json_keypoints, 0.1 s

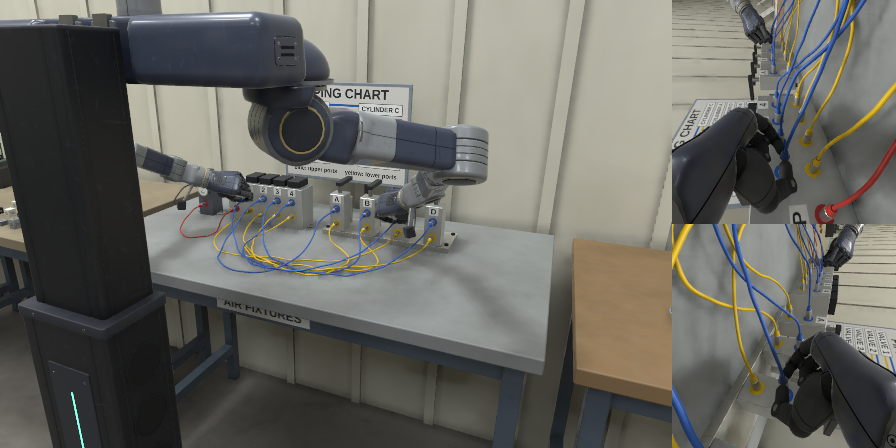R 685 -192 931, 76 2 -65, -2 100 0, 3, tips 17 34 107, 18 57 108, 6 45 63, -10 43 56, -22 41 51. L 685 293 931, 77 -15 -62, 3 98 -20, 2, tips 18 -34 106, 18 -58 108, 7 -45 63, -10 -43 56, -22 -41 51. Base. Camera -538 -563 1366, 86 39 -33, 41 -91 0
{"right": {"points": [593.9, -194.1, 1008.9, 685.7, -202.9, 931.3, 685.1, -180.3, 931.4], "thumb": [17.2, 33.7, 106.6], "index": [18.4, 57.3, 108.2], "middle": [6.3, 45.3, 62.7], "ring": [-10.3, 42.7, 55.9], "little": [-22.1, 41.5, 50.8]}, "left": {"points": [593.2, 311.2, 1006.2, 685.5, 303.9, 929.0, 684.9, 281.9, 933.6], "thumb": [17.5, -33.8, 106.3], "index": [18.5, -57.5, 108.1], "middle": [6.6, -45.1, 63.4], "ring": [-10.3, -42.9, 56.1], "little": [-21.7, -41.4, 51.3]}, "base": [0.0, 0.0, 0.000]}

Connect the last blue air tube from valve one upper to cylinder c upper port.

{"right": {"points": [595.6, -194.8, 1009.0, 687.4, -202.5, 931.5, 687.0, -182.5, 931.6], "thumb": [17.8, 38.6, 104.1], "index": [19.4, 52.0, 105.8], "middle": [6.3, 44.4, 63.7], "ring": [-10.5, 42.9, 56.3], "little": [-21.1, 41.5, 51.8]}, "left": {"points": [595.2, 311.3, 1007.3, 687.4, 302.7, 930.4, 686.8, 283.1, 934.5], "thumb": [18.1, -38.3, 104.4], "index": [18.8, -53.3, 105.1], "middle": [6.6, -45.0, 63.5], "ring": [-10.5, -43.0, 55.8], "little": [-21.6, -41.9, 50.9]}, "base": [0.1, 0.0, 0.000]}
